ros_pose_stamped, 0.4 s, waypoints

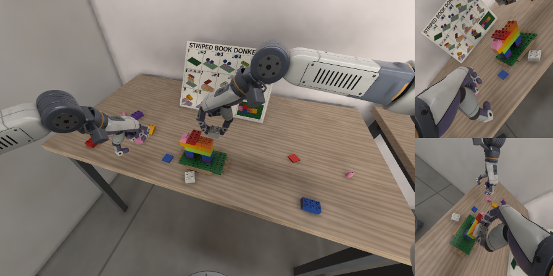R 480 -35 923, -1 -1 -100, 27 96 -1, 26, tips 15 26 124, 23 67 125, 7 67 125, -10 41 57, -22 41 52. L 498 220 840, 0 0 -100, -76 65 0, 30, tips 16 -16 107, 16 -78 108, 6 -44 74, -10 -40 66, -21 -39 59. Base. Head -2 46. Camera 131 -3 1248, 70 -2 -71, -3 -100 0
right_pose: {position: {x: 0.4803, y: -0.0355, z: 0.9234}, orientation: {x: -0.137, y: -0.991, z: 0.003, w: 0.002}}
right_gripper: {position: 0.0257}
right_thumb: {thumb_x: 0.0152, thumb_y: 0.0262, thumb_z: 0.1241}
right_index: {index_x: 0.0232, index_y: 0.0669, index_z: 0.1248}
right_middle: {middle_x: 0.0070, middle_y: 0.0667, middle_z: 0.1250}
right_ring: {ring_x: -0.0100, ring_y: 0.0411, ring_z: 0.0569}
right_little: {little_x: -0.0216, little_y: 0.0407, little_z: 0.0519}
left_pose: {position: {x: 0.4980, y: 0.2195, z: 0.8405}, orientation: {x: -0.420, y: 0.908, z: 0.000, w: 0.001}}
left_gripper: {position: 0.0302}
left_thumb: {thumb_x: 0.0157, thumb_y: -0.0159, thumb_z: 0.1071}
left_index: {index_x: 0.0160, index_y: -0.0784, index_z: 0.1077}
left_middle: {middle_x: 0.0064, middle_y: -0.0437, middle_z: 0.0737}
left_ring: {ring_x: -0.0099, ring_y: -0.0403, ring_z: 0.0657}
left_little: {little_x: -0.0212, little_y: -0.0387, little_z: 0.0591}
base: {forward: 0.0000, left: 0.0000, turn_left: 0.000}
head: {pan: -0.034, tilt: 0.796}

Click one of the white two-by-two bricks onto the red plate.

right_pose: {position: {x: 0.5049, y: 0.0332, z: 0.9047}, orientation: {x: -0.180, y: -0.984, z: 0.001, w: -0.001}}
right_gripper: {position: 0.0110}
right_thumb: {thumb_x: 0.0180, thumb_y: 0.0558, thumb_z: 0.1134}
right_index: {index_x: 0.0215, index_y: 0.0529, index_z: 0.1203}
right_middle: {middle_x: 0.0056, middle_y: 0.0517, middle_z: 0.1190}
right_ring: {ring_x: -0.0104, ring_y: 0.0424, ring_z: 0.0562}
right_little: {little_x: -0.0215, little_y: 0.0415, little_z: 0.0511}
left_pose: {position: {x: 0.4980, y: 0.2194, z: 0.8409}, orientation: {x: -0.420, y: 0.908, z: -0.001, w: 0.002}}
left_gripper: {position: 0.0307}
left_thumb: {thumb_x: 0.0154, thumb_y: -0.0158, thumb_z: 0.1072}
left_index: {index_x: 0.0159, index_y: -0.0789, index_z: 0.1085}
left_middle: {middle_x: 0.0065, middle_y: -0.0437, middle_z: 0.0738}
left_ring: {ring_x: -0.0100, ring_y: -0.0406, ring_z: 0.0651}
left_little: {little_x: -0.0209, little_y: -0.0388, little_z: 0.0591}
base: {forward: 0.0000, left: -0.0002, turn_left: 0.000}
